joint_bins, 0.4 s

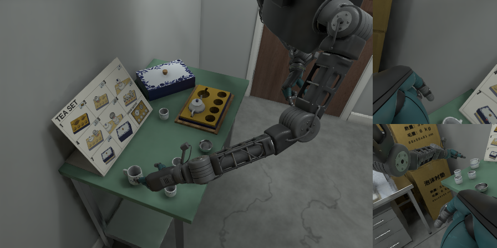R joints -39 23 -76 122 -70 -38 109, 30 165 170, -3 79 -61, 100 4 0, 39, tips 15 10 124, 15 84 126, 6 43 74, -10 40 66. L joints 29 18 -15 58 70 -34 12, 709 207 119, 23 -78 -58, -96 -29 0, 49, tips 15 -3 125, 15 -91 126, 6 -43 74, -10 -40 66. Torso joints 474. Base. Camera 810 802 970, -27 -64 -72, -92 40 0

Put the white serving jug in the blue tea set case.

128 128 128 128 128 128 128 104 128 128 128 128 128 128 128 128 128 128 128 128 127 116 135 111 140 147 113 132 128 128 128 128 128 128 128 128 128 128 128 128 128 128 128 128
